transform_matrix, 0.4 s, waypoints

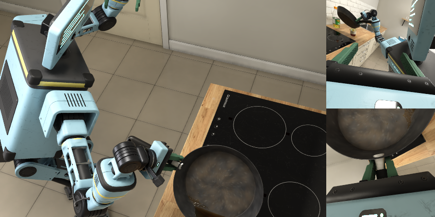R 342 -640 254, 75 -1 -67, -64 -27 -72, 25. L 417 42 366, -47 -88 -7, -88 46 12, 110. Camera 69 -1307 1438, 21 59 -78, 91 -40 -5
right matrix: 0.177 -0.642 0.746 0.342 -0.962 -0.273 -0.006 -0.640 0.207 -0.716 -0.666 0.254; gripper: 0.025
left matrix: 0.075 -0.882 -0.465 0.417 -0.118 0.455 -0.883 0.042 0.990 0.122 -0.070 0.366; gripper: 0.110

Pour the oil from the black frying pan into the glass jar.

right matrix: 0.171 -0.621 0.765 0.341 -0.957 -0.288 -0.020 -0.641 0.233 -0.729 -0.644 0.258; gripper: 0.000
left matrix: 0.075 -0.882 -0.465 0.416 -0.118 0.455 -0.883 0.043 0.990 0.121 -0.070 0.366
